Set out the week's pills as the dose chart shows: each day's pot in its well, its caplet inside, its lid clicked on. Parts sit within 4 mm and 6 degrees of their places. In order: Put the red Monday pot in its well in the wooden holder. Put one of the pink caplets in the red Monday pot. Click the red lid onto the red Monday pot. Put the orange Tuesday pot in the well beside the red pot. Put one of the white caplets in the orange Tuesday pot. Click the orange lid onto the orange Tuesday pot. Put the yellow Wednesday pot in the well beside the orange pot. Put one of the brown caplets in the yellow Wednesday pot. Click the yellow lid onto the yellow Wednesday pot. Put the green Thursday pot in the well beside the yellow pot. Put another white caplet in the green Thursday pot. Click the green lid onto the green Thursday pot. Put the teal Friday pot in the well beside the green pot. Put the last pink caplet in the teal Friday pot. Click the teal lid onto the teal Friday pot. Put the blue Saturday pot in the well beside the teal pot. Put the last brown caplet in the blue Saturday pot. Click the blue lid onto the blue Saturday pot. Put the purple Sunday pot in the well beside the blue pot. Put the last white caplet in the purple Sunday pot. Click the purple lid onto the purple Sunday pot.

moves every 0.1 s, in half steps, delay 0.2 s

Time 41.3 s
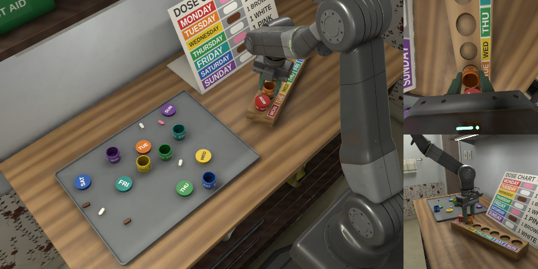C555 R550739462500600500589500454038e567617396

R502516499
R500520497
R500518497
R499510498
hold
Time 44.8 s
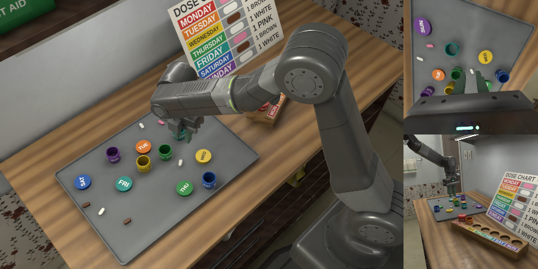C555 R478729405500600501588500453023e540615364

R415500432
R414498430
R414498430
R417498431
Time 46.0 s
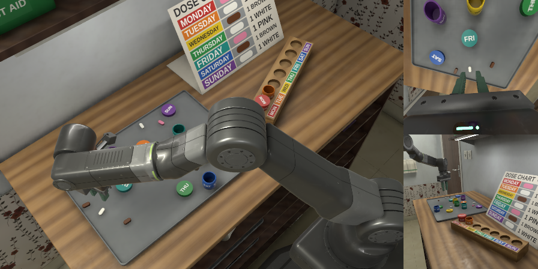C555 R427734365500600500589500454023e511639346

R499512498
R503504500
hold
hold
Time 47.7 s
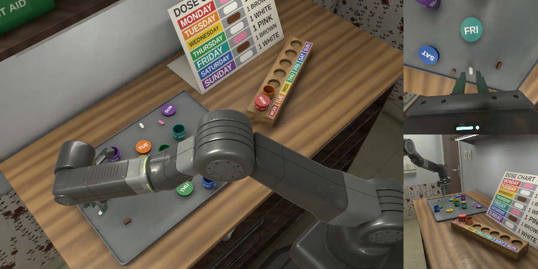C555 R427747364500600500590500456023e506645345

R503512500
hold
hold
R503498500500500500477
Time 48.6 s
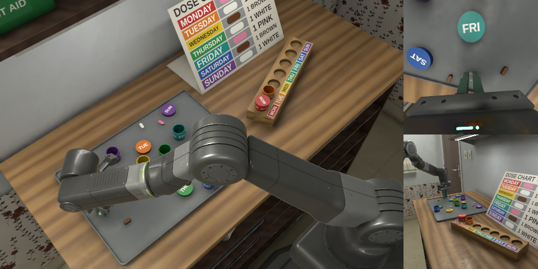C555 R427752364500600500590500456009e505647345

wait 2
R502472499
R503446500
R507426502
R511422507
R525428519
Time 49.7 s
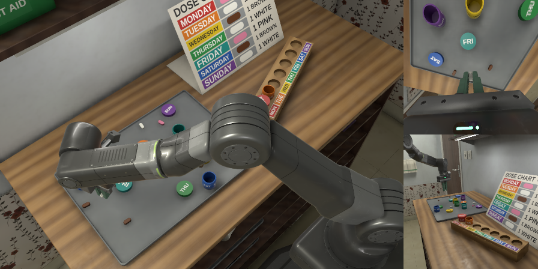C555 R435731371500600500590500456009e517632348

R592494570
R593498572
R593498572502502499500
R593498572
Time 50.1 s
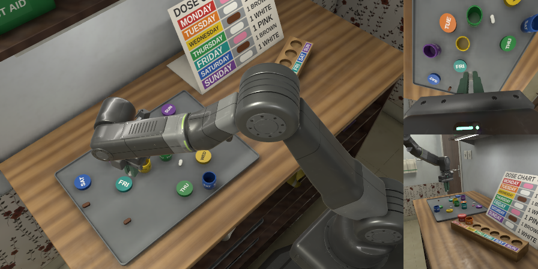C555 R454729386499600500590500456009e528623355

R593498572
R593498572
R593498572
R592498570
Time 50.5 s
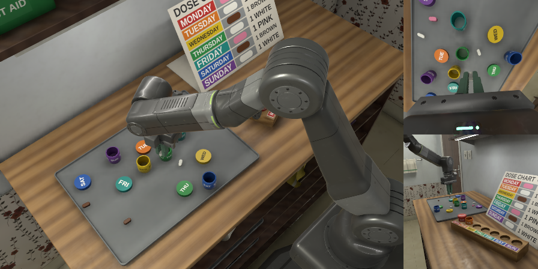C555 R476729403500600500589500455009e538617362

R592498570
R592498570500502500500
R593500572
R593498572
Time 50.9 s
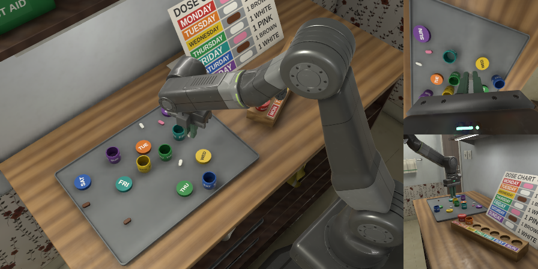C555 R495729419499600499589500454009e547613369

R592498570
R592498570
R592498570
R592498570502502499500
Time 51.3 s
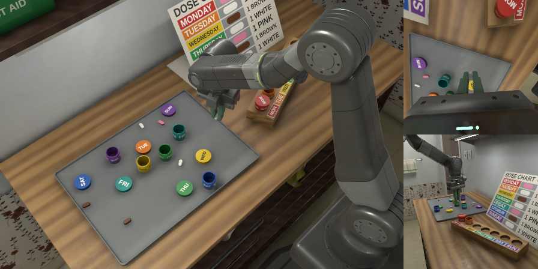C555 R512729432499600499589500454009e555611376

R592498570
R592498570
R590500569
R584504564
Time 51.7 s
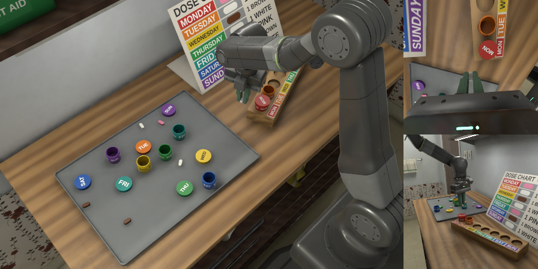C555 R532729448499600500589500454009e563611383

R572508555
R556516542
R538522529
R521526514
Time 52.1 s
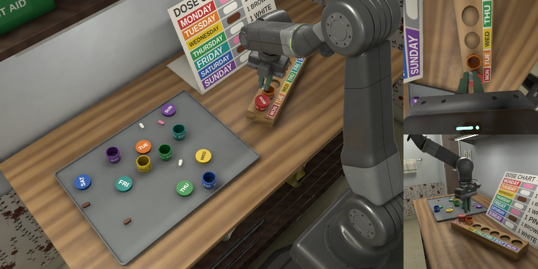C555 R547731460500600500589500454009e568614391

R508524504
R502514499
hold
hold
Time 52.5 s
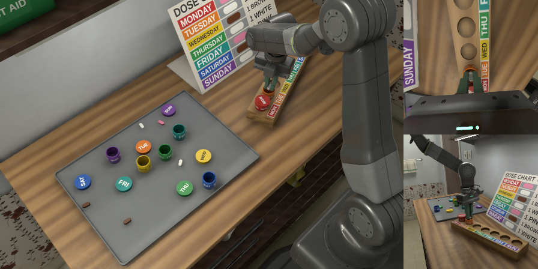C555 R550736462500600500589500453009e567616395

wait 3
R498500497
hold
hold
R500498497
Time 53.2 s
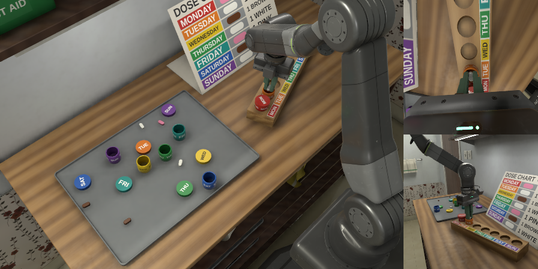C555 R549736462500600500589500453009e567616395

hold
R500498497500500500510
R500498497500500500508
hold
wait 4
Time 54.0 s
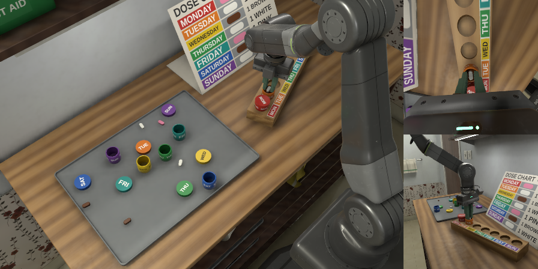C555 R549736462500600500589500453017e567616395

hold
hold
hold
R495484497
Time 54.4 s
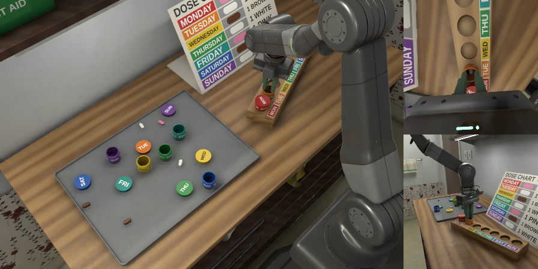C555 R549736462500600500589500453017e567616395

R485468491
R464464480500496500500
R441472470500494500500
R419482462500492500500
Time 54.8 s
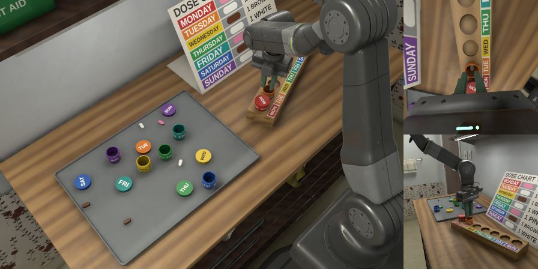C555 R544731459500600500589500455017e567614392

R407490457500490500540
R401496453500490500540
R400498452500490500540
R400498452501490502540
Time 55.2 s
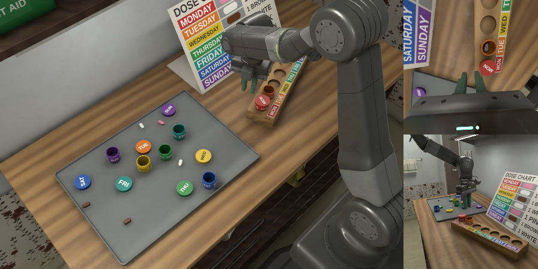C555 R524729450501600500592500461017e559614386

R401498453500488503540
R401498453498488501526
R401500453500490500500
R401500453500490500500
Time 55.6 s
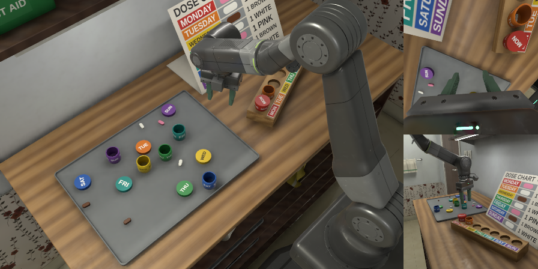C555 R502729440501600500595499469060e550616381

R401498453500490503500
R401498453500490503500
R401498453500490500500
R403500455500490500500
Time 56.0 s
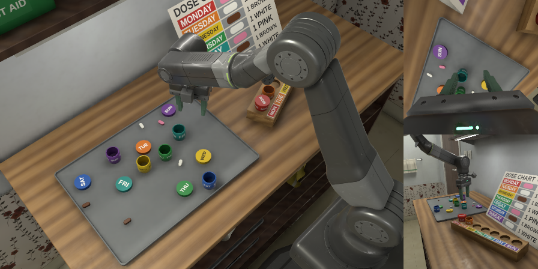C555 R481729431500600500597500476060e540620377

R406502455498490501500
R411508458500490503500
R419514462500490503500
R434522468500492500500
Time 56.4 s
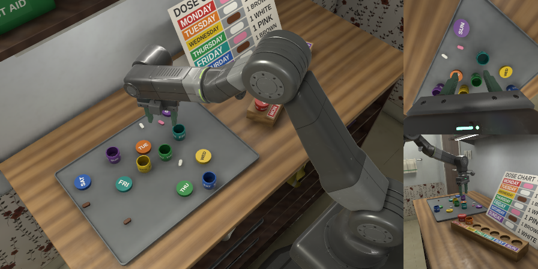C555 R460731421500600500599500484060e528627374

R450530476500494500500
R470532485
R488524494
R499512498
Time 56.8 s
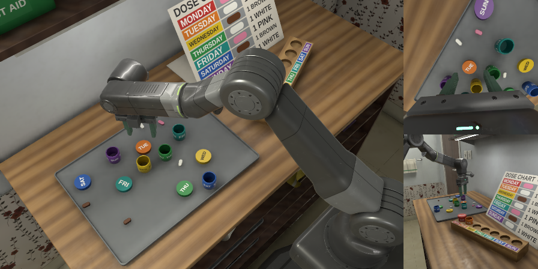C555 R451736417501600500599499487060e520635372

hold
hold
hold
hold
hold
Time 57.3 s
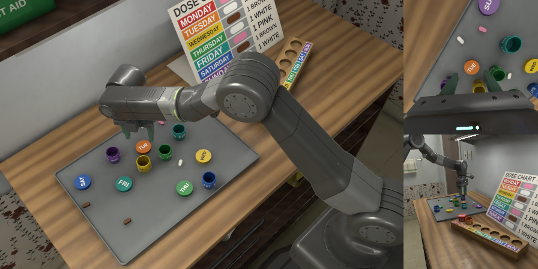C555 R450738417500600500599500487060e519636372

R506498501
hold
R504498502
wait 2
R504520499
R507542499
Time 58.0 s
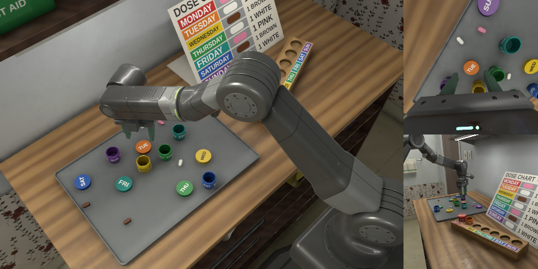C555 R451738417500600500599500487060e519635372

R504552499
R503548500
R503538500
R503528500
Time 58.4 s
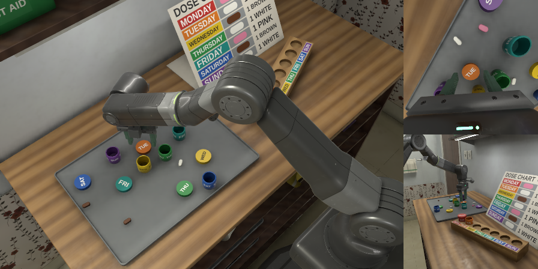C555 R451748417500600500599500487060e516639373

R503512500
hold
R502498499
R502498499500500500460
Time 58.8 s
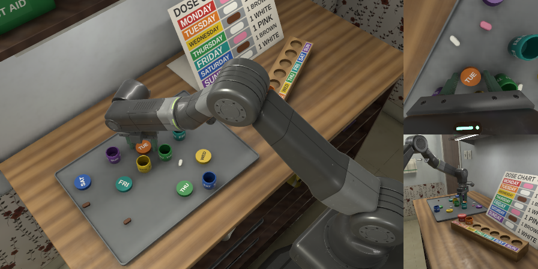C555 R451752417500600500599500487060e515641374

R503498500500500500460
R503498500500500500460
hold
hold
R503498500498500501490
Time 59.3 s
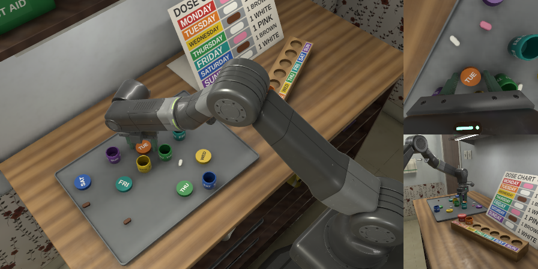C555 R451752417500600500599500487046e515641374

R503498500498500501490
R503498500501500502490
hold
R503498498500500500500
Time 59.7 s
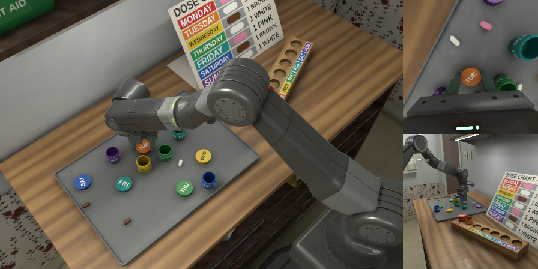C555 R451752417500600500599500487046e515641374

hold
hold
hold
R501476502
R503450500
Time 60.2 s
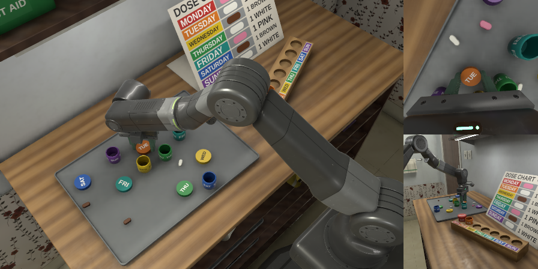C555 R451752417500600500599500487046e515641374

R506430501
R511426504
R524430511500502500500
R539442517500504500500
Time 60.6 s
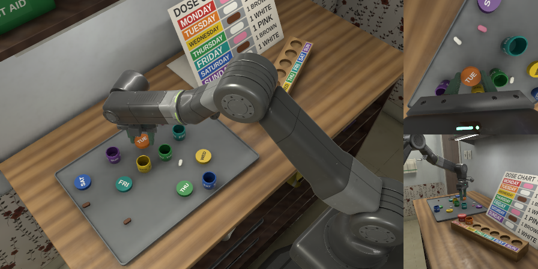C555 R452739417500600500599500487046e520635373

R562458527500506500500
R581470535500508500500
R594482541500510500500
R598492543500510500500
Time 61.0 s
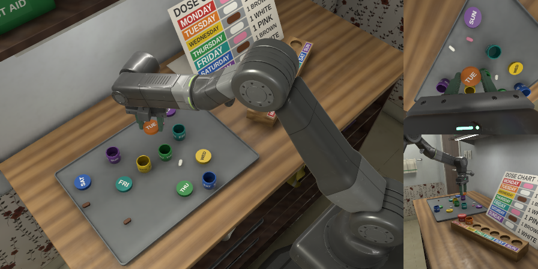C555 R467729424499600500598501482046e529627374

R600498546499510498500
R602498544499510498500
R602498544502510499500
R602498544502512499500
